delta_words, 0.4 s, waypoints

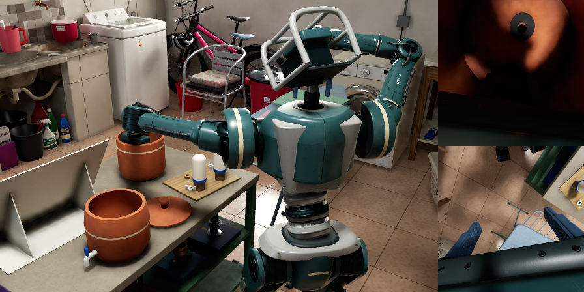R 332 506 1561, 0 100 0, -99 0 -16, 110. L -324 810 1608, -4 100 -6, 82 0 -57, 40. Base. Camera 865, 0 41 91, 100 0 0

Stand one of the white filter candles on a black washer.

R right 0 L up 99 tipaway 0 B500500500
